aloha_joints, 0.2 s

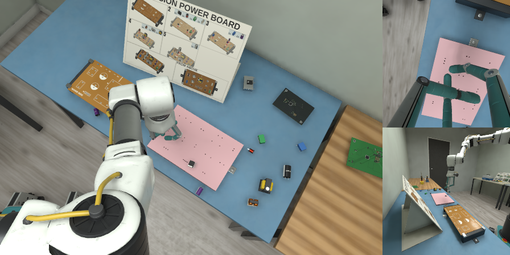R joints 50 96 -86 106 84 -54 60, 310 -625 111, -1 2 -100, 66 -75 -2, 38, tips 0 53 154, 9 8 199, -8 8 198. Torso joints 481. Base. Camera 24 -688 983, 34 -3 -94, -1 -100 3
[0.873, 1.684, -1.509, 1.855, 1.469, -0.950, 1.049, 0.22, 0.000, 0.053, 0.154, 0.009, 0.008, 0.199, -0.008, 0.008, 0.198, 0.481, 0.000, 0.000, 0.000]

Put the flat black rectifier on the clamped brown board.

[0.936, 1.732, -1.597, 1.803, 1.515, -0.911, 1.400, 0.21, 0.000, 0.054, 0.154, 0.008, 0.008, 0.199, -0.008, 0.007, 0.198, 0.480, 0.000, 0.000, 0.000]
